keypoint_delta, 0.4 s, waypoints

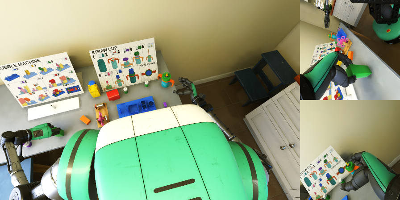R 173 866 523, -88 24 40, 41 1 91, 81, tips 15 -1 124, 21 95 125, 4 95 125, -13 95 122, -27 93 108. L -560 941 258, -10 90 42, -98 -1 -21, 33, tips 16 -23 124, 24 -71 125, 7 -71 125, -10 -43 56, -22 -42 51. Base. Camera 1849, 0 90 44, 100 0 0

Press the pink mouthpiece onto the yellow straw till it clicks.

R500500500499500495503500503t500500500i500500500m500500500r500500500l499503499 L498500513517506489487506482t502471491i499514497m499514494r500500500l500500501 B500500500
